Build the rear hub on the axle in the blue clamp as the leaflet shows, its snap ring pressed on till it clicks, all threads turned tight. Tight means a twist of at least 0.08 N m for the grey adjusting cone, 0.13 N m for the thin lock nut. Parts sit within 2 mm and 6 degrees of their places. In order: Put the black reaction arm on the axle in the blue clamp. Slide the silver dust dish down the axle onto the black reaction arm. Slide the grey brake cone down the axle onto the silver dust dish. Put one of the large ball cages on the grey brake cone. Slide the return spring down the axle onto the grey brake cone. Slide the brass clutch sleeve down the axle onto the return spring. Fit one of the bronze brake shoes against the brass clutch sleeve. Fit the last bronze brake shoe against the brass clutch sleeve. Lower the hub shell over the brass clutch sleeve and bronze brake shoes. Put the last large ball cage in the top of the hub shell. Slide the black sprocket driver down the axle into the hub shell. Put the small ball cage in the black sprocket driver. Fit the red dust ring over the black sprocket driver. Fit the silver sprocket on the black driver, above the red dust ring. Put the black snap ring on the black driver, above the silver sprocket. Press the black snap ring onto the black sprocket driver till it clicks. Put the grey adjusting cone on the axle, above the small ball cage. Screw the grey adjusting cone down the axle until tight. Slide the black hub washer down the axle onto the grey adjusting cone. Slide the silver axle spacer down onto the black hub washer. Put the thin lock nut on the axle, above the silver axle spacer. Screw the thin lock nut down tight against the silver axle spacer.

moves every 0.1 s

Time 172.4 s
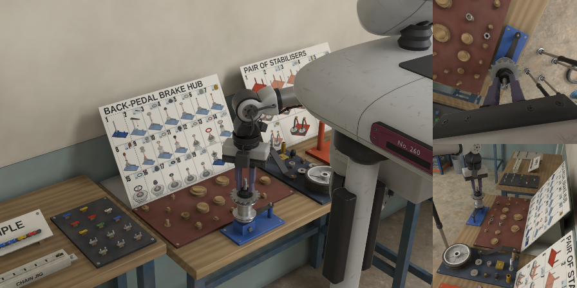C528 R521704579500600500596500472021e610632583

hold
hold
R500500500500500500510
hold
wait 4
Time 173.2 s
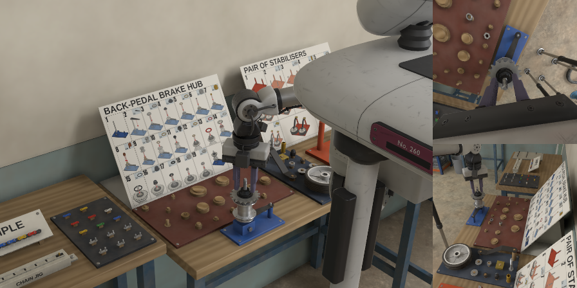C528 R521704579500600500596500472031e610632583

R500495500
R500487500
R499485506
R498489517
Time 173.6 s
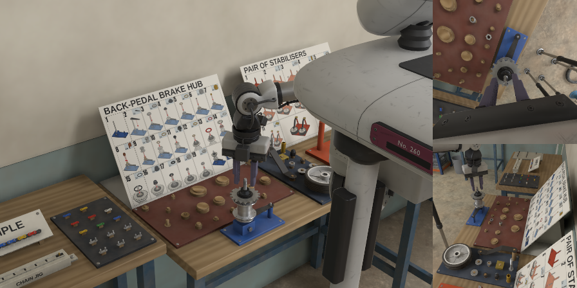C528 R521700579500600500596500472031e610630583

R497502528500500500496
R496518535
R496529538
R495532540
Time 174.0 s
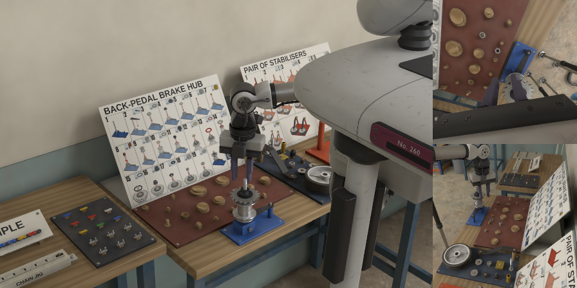C528 R520707595500600499596500472027e608634585

R495532540
R495532540
R496532539e488525508
R496531539
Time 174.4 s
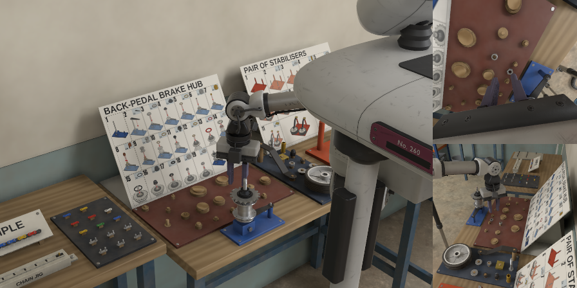C528 R518720611500600499596500471027e603643588

R497528534
R497520525
R498512515
hold
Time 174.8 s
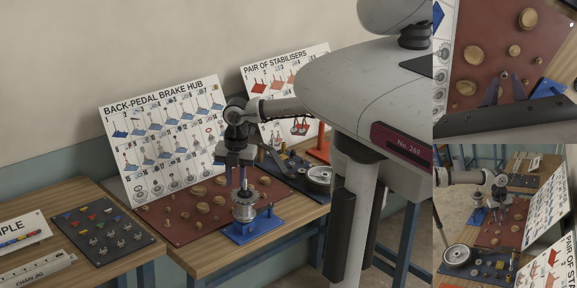C528 R517728620500600499596500471027e599649590

hold
R500500500
hold
R500504500
R500510500
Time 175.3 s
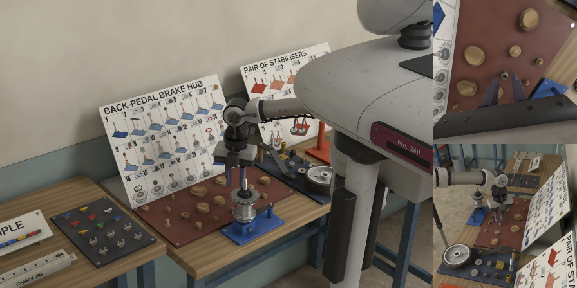C528 R517728620500600500596500471027e599650590

R500513500
R500512500
R500507500
R500503500
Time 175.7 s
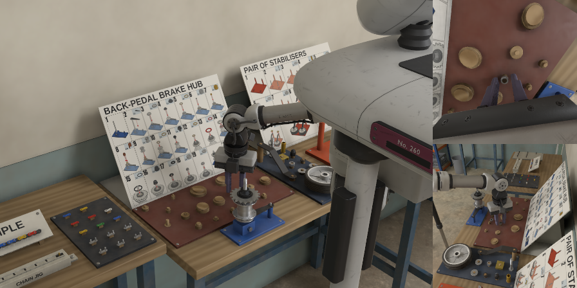C528 R517733620500600500596500471027e599652590

hold
R500500500500500500483
hold
hold
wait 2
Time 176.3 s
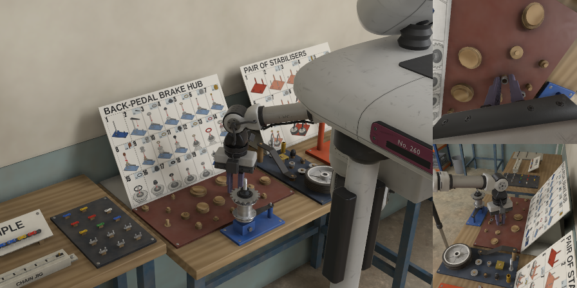C528 R517733620500600500596500471018e599652590

hold
R500499500
R500491500
R500481498
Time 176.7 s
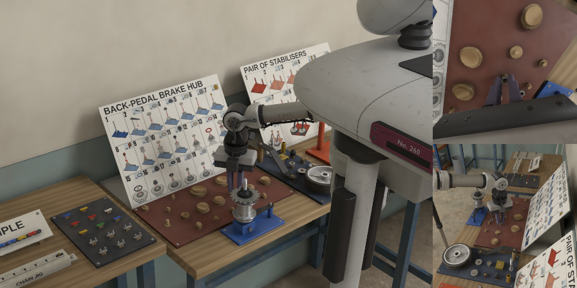C528 R517730620500600500596500471015e599651590

R501471489
R503465478
R504463468
R504464463499500500500
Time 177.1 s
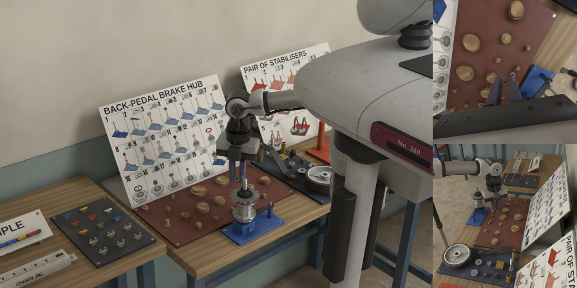C528 R518716610499600500596501471015e603643588

R504466460
R505466460
R505466461
R505465461
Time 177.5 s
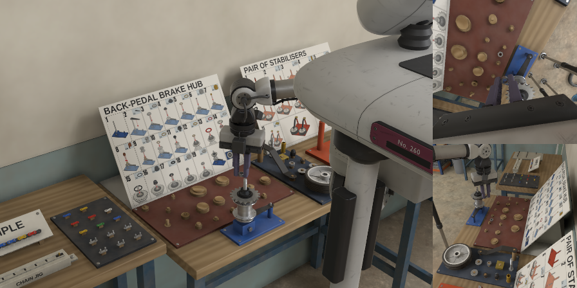C528 R520704596499600500596501472015e608634585

R504466461
R504468463
R503474470e505489494
R502482479e503494496
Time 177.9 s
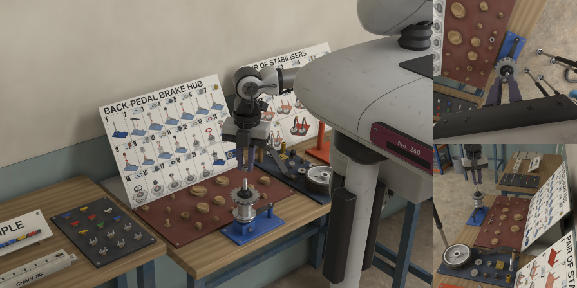C528 R522690580499600500596501472015e611626581

R501491489
hold
hold
hold
R499509500
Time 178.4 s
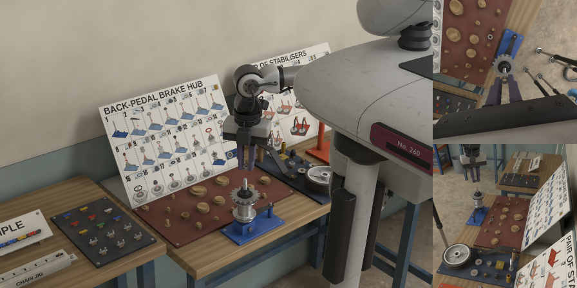C528 R522688579500600500596500472015e611625580

R499516500
R500516500
R500511501
R500509500
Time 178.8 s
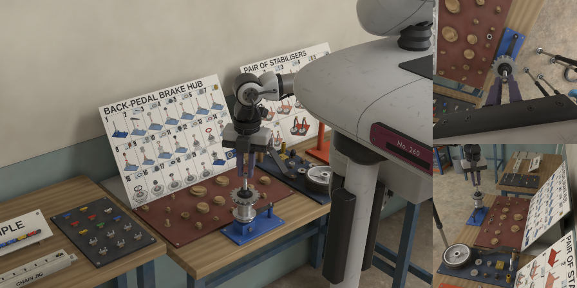C528 R522694579500600500596500472015e611628581

R500509500
R500514500
R500519500
R500517500
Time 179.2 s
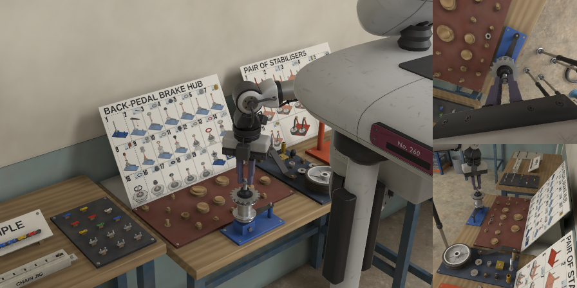C528 R521700579500600499596500472015e610630582

R500512500
R500506500
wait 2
R500500500500500500510
R500500500500500500509
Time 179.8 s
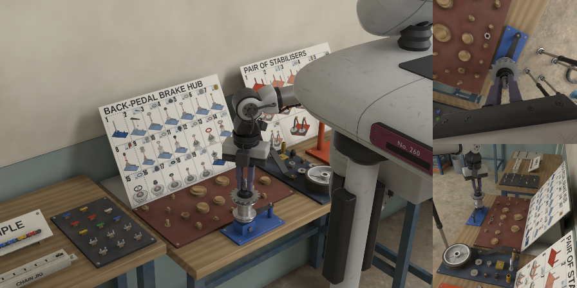C528 R521703579500600500596500472015e610631583

hold
hold
hold
hold
R500498500
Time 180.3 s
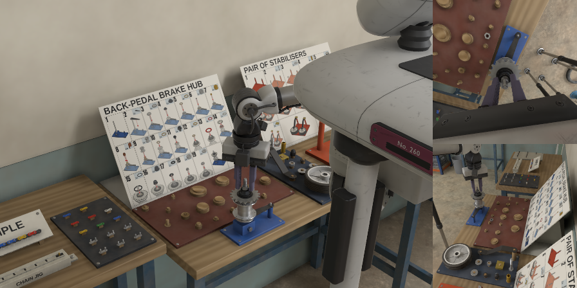C528 R521703579500600500596500472024e610631583

R500490500
R500482502500500500504
R500482515
R499490528
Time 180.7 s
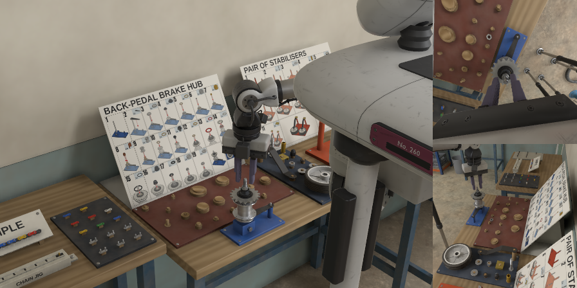C528 R521698579500600500596500472024e611629582

R498513533
R498536529
R499548527501499500500
R499549526
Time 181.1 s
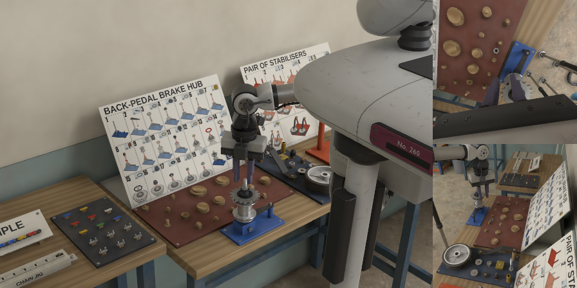C528 R521709593500600499596500472024e609635585

R499549526e493530508
R499547525
R499538520
R499526514
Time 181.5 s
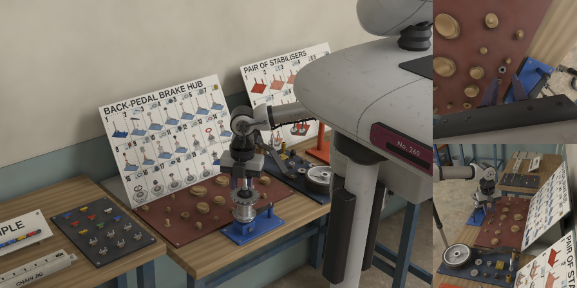C528 R520727603500600499596500472028e606647587

R499513507501499500500
R500505502
hold
hold
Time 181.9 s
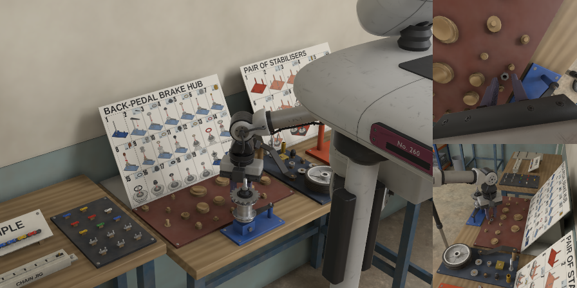C528 R520731605500600500596500473028e605648588

R500506500
R499512499499500500500
R499513499
R500508500500500500483
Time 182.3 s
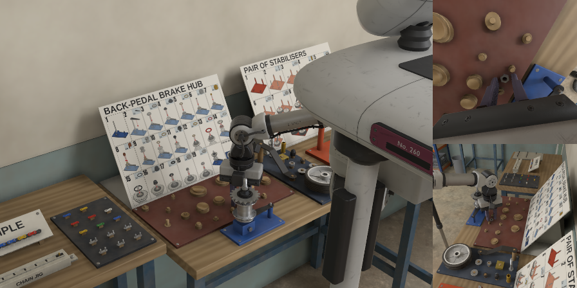C528 R520734605500600499596500473028e605650588

R501504500
hold
hold
hold
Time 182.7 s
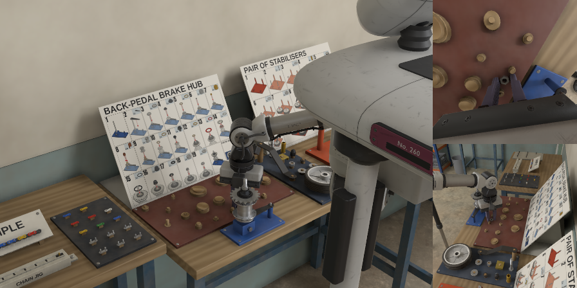C528 R520735605500600500596500473017e605651588

hold
R500498500
R500490500500500500494
R500480500
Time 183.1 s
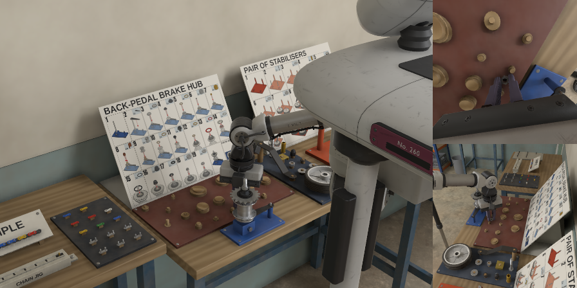C528 R520735605500600500596500473016e605650588

R499467498500498500500
R499460497500494500500
R500467496499481500500
R500481496499467500500
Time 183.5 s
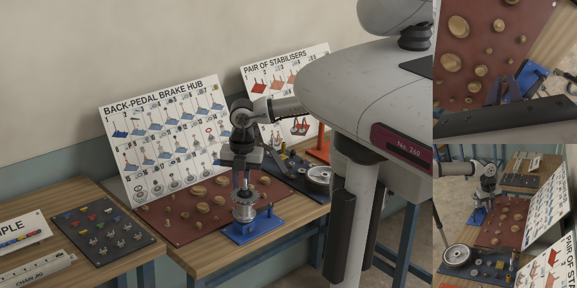C528 R520720604499600500599500485016e606642587

R500489496499460500500
R499490495500459500500
R500490494500459500500
R500490494500459500500e504502499
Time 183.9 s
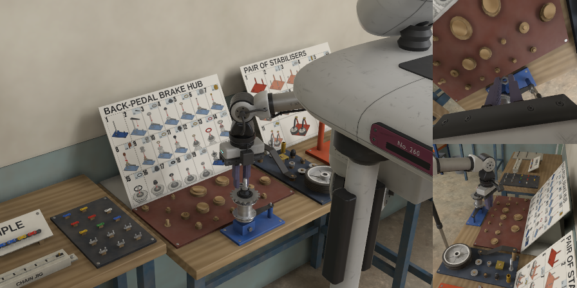C528 R520715602500600500591500542016e607641586

R500491494500459501500
R499491494500458500500
R500490494500458500500
R500490494499459500500
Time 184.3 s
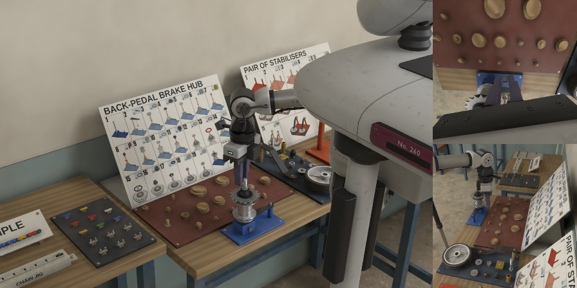C528 R520711599500600500552500586016e608641586

R500490494499459500500
R500490494500459500500
R500490494500458500500
R499490494500458500500
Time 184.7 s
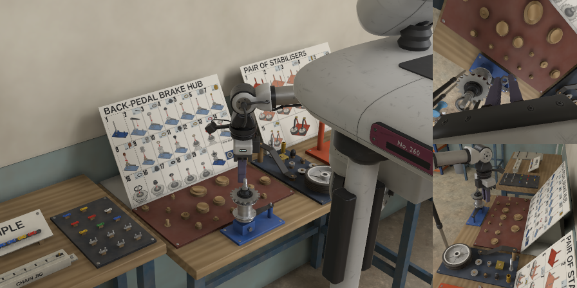C528 R520707597500600499495501600016e609640586

R499490494500459500500
R500491493500459500500
R500490493499459500500
R500490493499459500500
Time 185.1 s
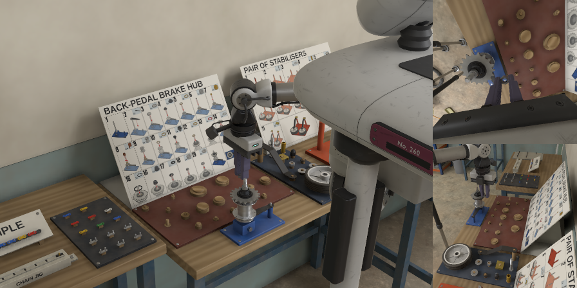C528 R520704595500600500446500584016e609640585

R499490494500459500500
R499491494500458501500
R500490494500458500500
R500490494500459500500
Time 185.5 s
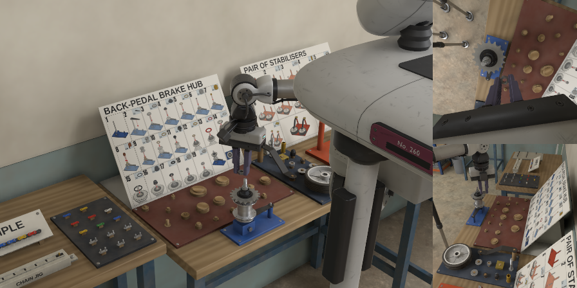C528 R520699592499600499408499539016e609640585

R499491493500459500500e500505501
R499491492499458500500e499508502
R500492492499458500500e500505501
R500493492500459500500e498504501
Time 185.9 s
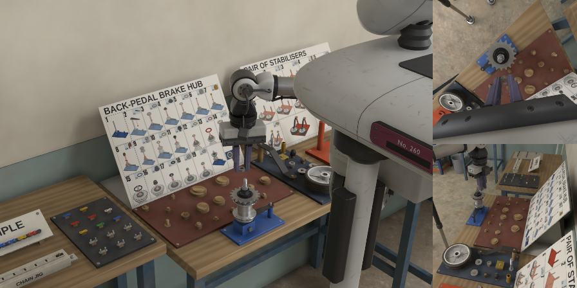C528 R520695589499600499404499473016e609642586

R500495491500459500500e498504501
R499496491500459500500
R499498490500459500500
R499498490500461500500
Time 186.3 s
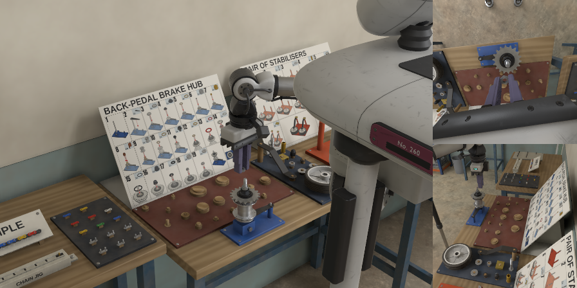C528 R519693585500600499429499429016e609644586

R500499491500468500500
R500499494500478500500
R500500497500488500500
hold
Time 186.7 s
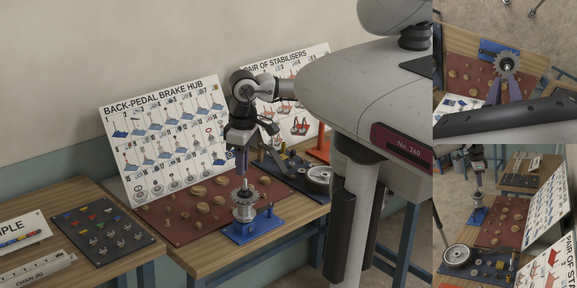C528 R519693582500600500463500407016e608646586

hold
hold
R503501495
R506503490
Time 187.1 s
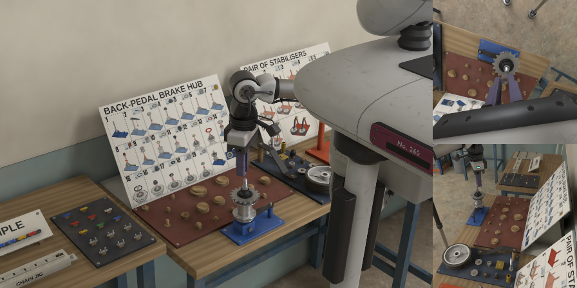C528 R520693581500600500465500406016e608646586

R506504491
R504505495
R501506498
R500507499
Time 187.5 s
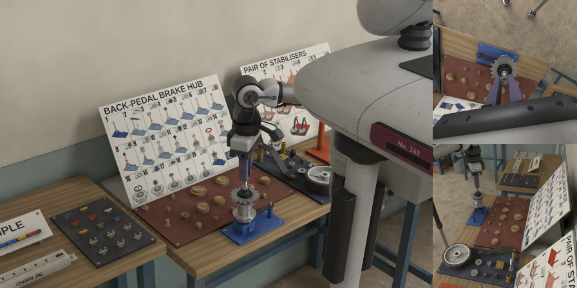C528 R521695579500600500465500406016e610647586

R500509500
R500512500
R500512500
R500508500
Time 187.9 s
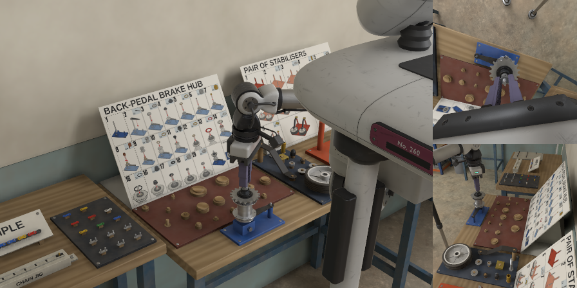C528 R521700579500600499465499406016e610649586

R500504500
hold
hold
R500501500500522500500
R500501500500543500500
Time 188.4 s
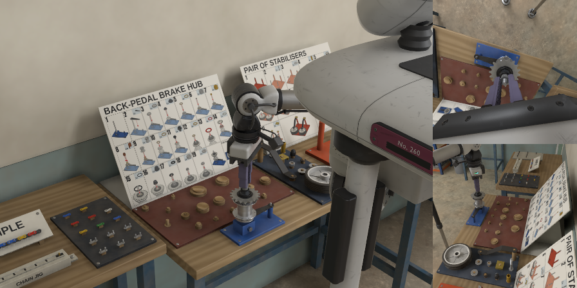C528 R521700579500600500463500407016e610649586

R500501500500554500500
R500501500500555500500
R500501499500555500500
R500501499500555500500e500494499
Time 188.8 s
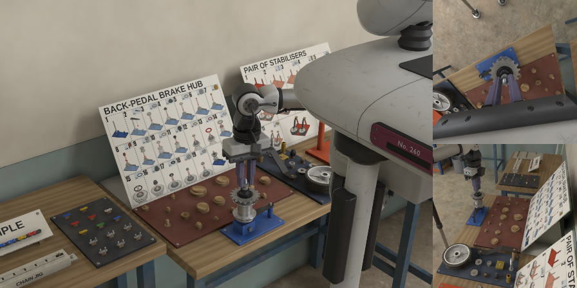C528 R522700579499600500406499467016e611645585

R500501499500556499500
R500501500500556499500
R499501500500555500500
R499501500500555500500
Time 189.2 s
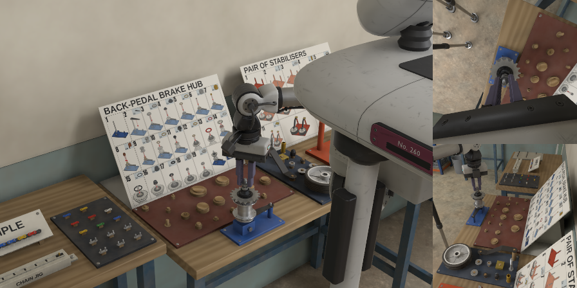C528 R522700579500600500406500535016e611642585

R499501500500555500500
R499501500500555500500e500493499
R499501500501555500500
R499501500501555500500
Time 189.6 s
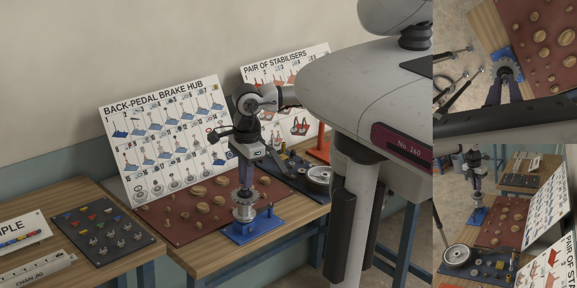C528 R522700579500600500467500594016e611638584

R499501500500555500500
R499501500500555500500
R499500500500555500500
R499500500501555500500
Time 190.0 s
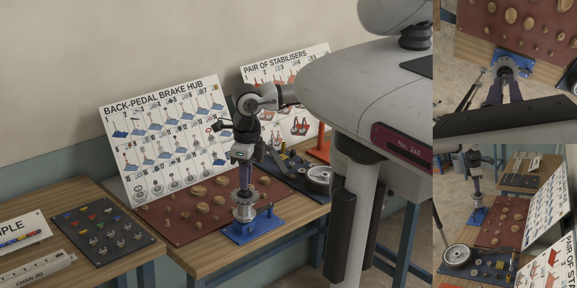C528 R522700579500600499543501590016e611633583

R499500501501555500500
R500500501500555500500e499489497
R500500501500555500500
R500500501501555500500
